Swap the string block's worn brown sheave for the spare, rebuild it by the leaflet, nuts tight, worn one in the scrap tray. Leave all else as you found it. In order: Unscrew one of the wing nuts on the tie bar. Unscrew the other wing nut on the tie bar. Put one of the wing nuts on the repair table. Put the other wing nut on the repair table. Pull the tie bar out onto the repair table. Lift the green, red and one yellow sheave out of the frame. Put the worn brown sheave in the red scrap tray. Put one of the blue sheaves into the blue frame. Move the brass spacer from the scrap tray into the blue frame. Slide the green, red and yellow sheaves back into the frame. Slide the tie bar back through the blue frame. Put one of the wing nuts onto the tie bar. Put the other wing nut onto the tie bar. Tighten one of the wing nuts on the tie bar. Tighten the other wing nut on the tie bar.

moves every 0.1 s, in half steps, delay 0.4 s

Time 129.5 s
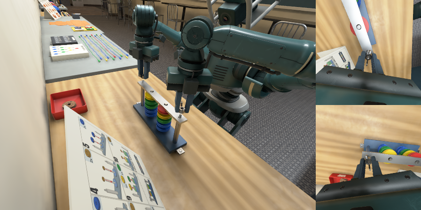C537 R491566388501600500579499438019e484523461 L524567336501600500600499500019e594521312

R500512500499516498500 L499514498500514500500
R499506498500530500500 L499506498500530500500
R497504499500538500500 L499506498500538500500
R497504499500538500500 L499506498500538500500
R497504499500532500500 L499506498500532500500
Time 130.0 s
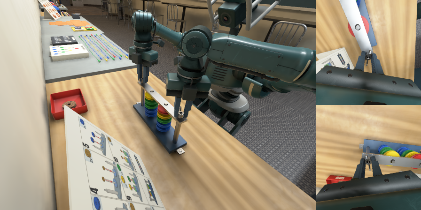C537 R490571388502600499578498438019e483526462 L524571336499600501600501499019e595524311

R497504499500522500500e503492503 L499506498500522500500
R497504499500512500500 L499506496500512500500
hold
R497504499500502500500
hold
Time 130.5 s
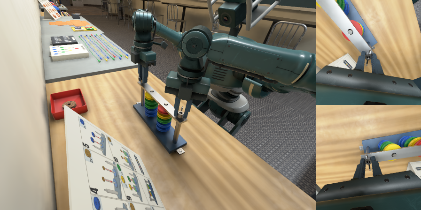C537 R490571388502600498557498418019e483525462 L524571336499600501595501470019e594525310

R497504499500500500525 L499506498500500500525
hold
hold
hold
hold
hold
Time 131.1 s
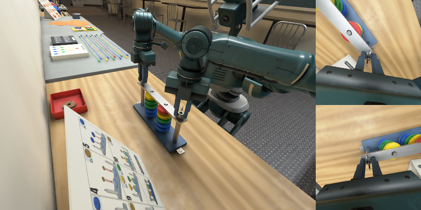C537 R490571388502600498554498416021e483524463 L524572336500600501594501466023e594526310

R498500501 L501500502
R485494499 L511494511497500499500e508488504
R471490496 L523488521
R466492500 L528490524
R470498505501500502500 L529496515
R472502521 L536500499
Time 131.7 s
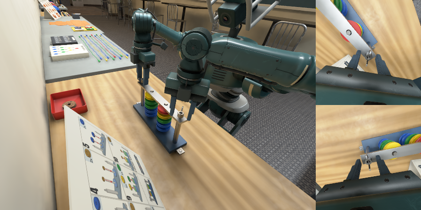C537 R490571388502600498554498416044e483524463 L524572335500600501594501466044e594526310

R475502535 L541500489
R484500538 L535500479
R501500536 L519500471
R528500534 L500502453
R551500534e502490535 L484502440
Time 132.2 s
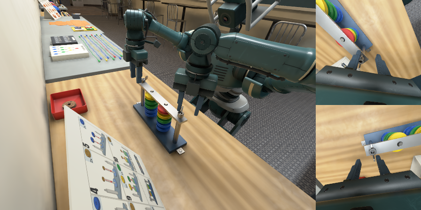C537 R482570389501600498554498416045e483525464 L531571339500600500594500466045e599524309

R551500522 L477502449
R539500502 L473500474498500501500
R531500480 L461500499
R527500464499500498500 L455500512e460486513
R515500460 L465500521e466486513
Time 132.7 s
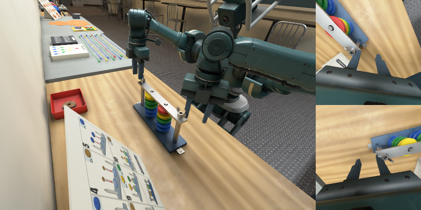C537 R485570398500600498553498415044e482525473 L534571330500600501594500466044e605527307

R499500464 L481500529e478490510
R472500464 L500502545e492490507
R450500463 L515500558e500490504
R449500476 L525500550
R461502499 L529500527
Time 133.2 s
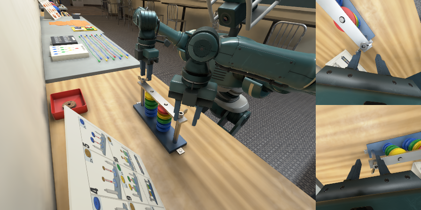C537 R493570394501600499553498415044e483523468 L525571329500600500594500466043e597526309

R470502522 L537500503
R473502536 L543500488
R484502538 L535500479
R501500536 L521500471
R528500536 L500500453
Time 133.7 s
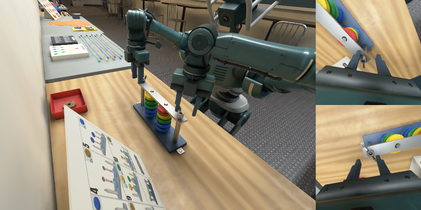C537 R484570388502600498553498416044e483525463 L529571339500600499594500466044e598524310

R549500535e504490533 L482502440
R551500522 L476502451
R539498502 L473500474
R531500480 L463500499e467488510
R527500464 L455500512
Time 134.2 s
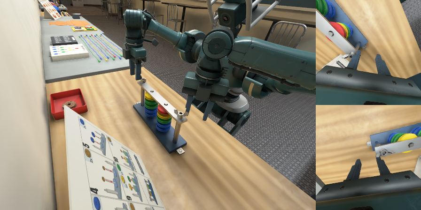C537 R483571396501600498553498415044e482526472 L535571333499600500594500466044e605527307

R515500460 L465502520
R499500464 L480502527
R472500464 L500500547
R451500465 L516500560
R449500478 L524500549
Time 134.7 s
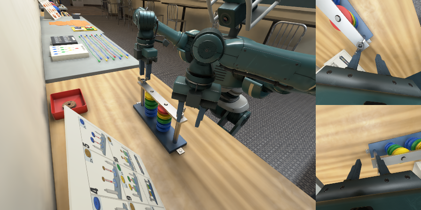C537 R492571396501600499553498415043e483523470 L527571328500600500594500466043e599526309

R461502498 L529500527
R469502520 L537500503
R473502536 L545500490
R484500538 L535500480
R501500536e498494535 L521500471e528502494
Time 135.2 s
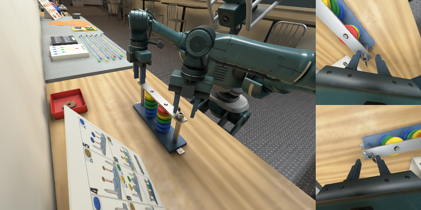C537 R486570387502600498553498416044e483525462 L527571338500600499594500466044e596525310

R528500536e501490538 L498500454
R550500537 L484500440
R549500522 L476500451
R539500501 L472500472
R532500477 L463500499
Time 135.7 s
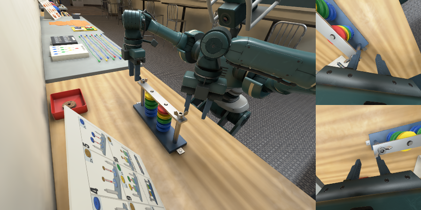C537 R481571394501600498553498415044e482526470 L535571336500600500594500466044e605526307

R529500464 L455502512
R516500462 L465502521
R498500465 L480500527
R472500464 L500500545
R451500465 L516500560
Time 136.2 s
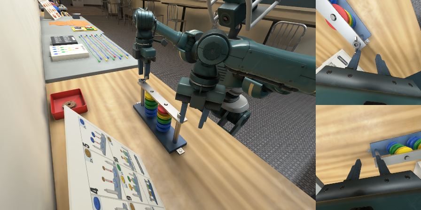C537 R491571398501600498553498415043e482524472 L529571327500600500594500466043e601527308

R449500478 L525500550e510488503
R461502499 L529500526
R469502520e497498520 L537500503
R473502536 L543500488
R484500538 L535500479
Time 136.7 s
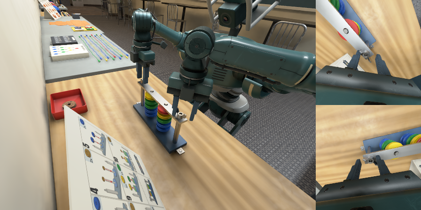C537 R488571388502600499554498416044e483525463 L526572336500600500594500466044e596526310

R501500536 L519500471
R528500534 L500500453
R549500535 L484502440
R551500522 L477502451
R539500502 L472500472
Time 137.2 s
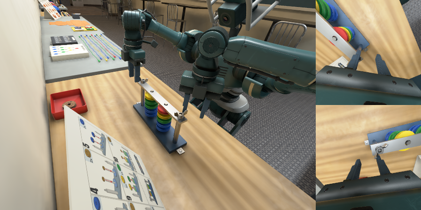C537 R480571393501600498553498415044e482526468 L535572337499600500594500466044e603526308

R530500478 L463500499
R527500464 L455500512
R516500462 L463502522
R502500465e507492467 L477502525e478488510
R484500474 L497500531
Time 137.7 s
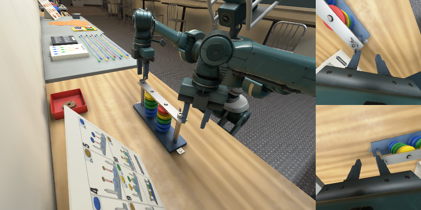C537 R490571399501600498553498415044e482525474 L531572327500600500594500466044e603528307

R475500479 L506500534
R482504481 L501504525
R497508482 L491508516
hold
L496502501
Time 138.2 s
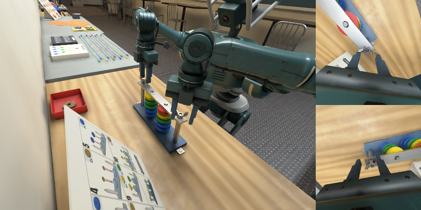C537 R492571391501600499554498416044e483523466 L524572332500600500594500466044e596526310

hold
R500502500
hold
hold
R500500500500500500460 L500500500500500500460
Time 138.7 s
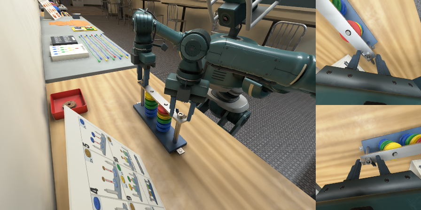C537 R490572388501600498553498415044e483524463 L524573335500600500594500466044e594526310

R500500500500500500460 L500500500500500500460
R500500500500500500460 L500500500500500500460
R500500500500500500466
hold
hold
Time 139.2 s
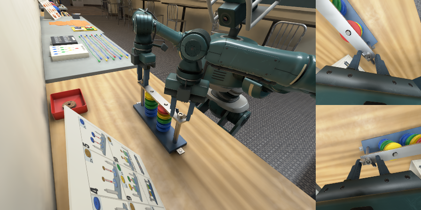C537 R490572388501600498553498415038e483524463 L524573335500600500594500466035e594526310

hold
hold
R500500500500508500500 L499500498500508500500
R500500500500522500500 L499500498500522500500
R500500500500534500500 L499500498500534500500
R500500500500538500500 L499500498500538500500
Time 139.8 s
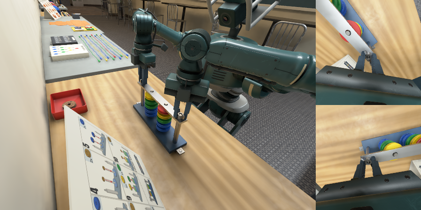C537 R490572388501600498553498415019e483524463 L524573335500600500594500466019e594526310

R500498500500538500500 L499500498500540500500
R500498500500538500500 L499500498500538500500
R500498500500538500500 L499500498500540500500
R500498500500538500500e507488502 L499500498500540500500e500500500
R500498500500538500500 L499500498500540500500
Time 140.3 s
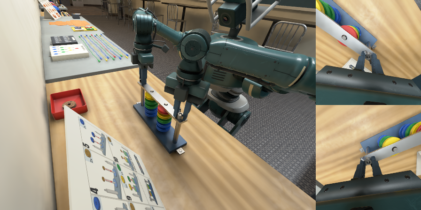C537 R490572388501600499532498405019e484523463 L524573335500600500583500445019e594527310

R500498500500538500500 L499500498500538500500
R500498500500538500500 L499500498500540500500
R500498500499538498500 L499500498500540500500
R500498500499540498500 L499500498500540500500
R500498500500540500500 L499500498500542500500
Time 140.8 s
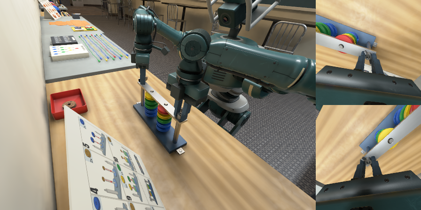C537 R490572388501600499498499400019e485521463 L524573335500600500560500420019e594528309

R500498500500540500500e507486502 L499500498498544501500
R500498500500542500500 L499500498498544501500
R500498500500534500500 L499500498498536501500
R500498500500520500500
hold
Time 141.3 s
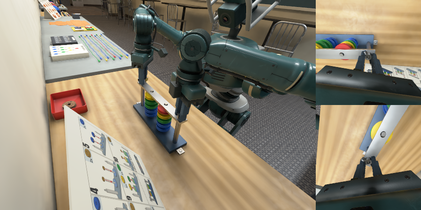C537 R490572388501600499466499406019e485520463 L524573335500600500530500405019e593530309

hold
hold
hold
hold
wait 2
R500496500498506501540 L499498498500508500540
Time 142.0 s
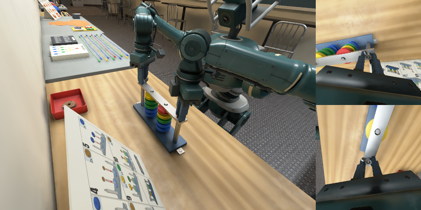C537 R490573388501600499452500413019e486518463 L524573335500600500515500401019e593530309

R500494500498506501540 L499498498500508500540
R500494500500506500540 L500498500500506500537
R500494500500502500532 L501494502
R500480500 L501478502
R501456502500498500500 L503456501500500500500e501476508
R507430514500488500500 L515428501500494500500e511464511
R517410530500474500500 L534410500500488500500
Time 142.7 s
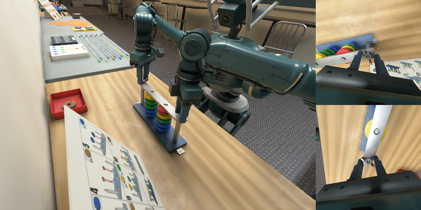C537 R490572388501600498450499414037e486518463 L524573335500600500512500401041e593530308

R532416556500450500500 L565416503500480500500
R541434575500434500500 L587434504500472500500
R537458570500438500500e502494557 L580456502500474500500e568480498
R528472552502454499500 L558470502500482500500e557476504
R514486527502474499500 L530486501499490498500
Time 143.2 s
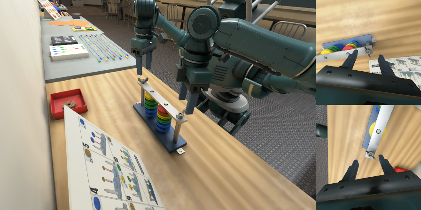C537 R492558391501600498458499409060e489513466 L527559335500600500515500401060e595524310

R505496509 L511498500
hold
hold
hold
hold
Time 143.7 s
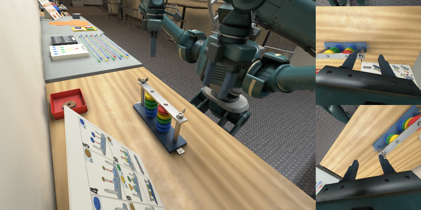C537 R500547405501600498501498400060e489512478 L544548336499600500533500406060e609519310

hold
hold
R500502500
hold
hold
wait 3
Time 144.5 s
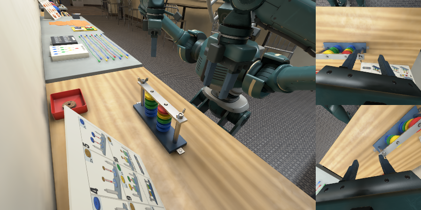C537 R500547405501600498502498400060e489512478 L544548336500600500533500406060e609519310

hold
hold
hold
hold
hold
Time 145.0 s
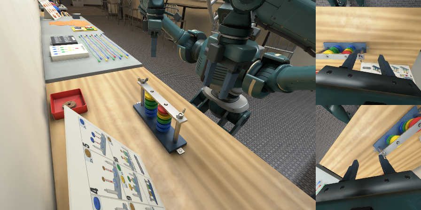C537 R500547405501600498502498400060e489512478 L544548336500600500533500406060e609519310

hold
hold
hold
hold
hold
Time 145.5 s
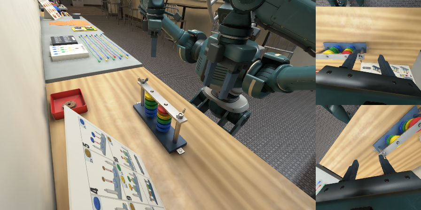C537 R500547405501600498502498400060e489512478 L544548336500600500533500406060e609519310

done
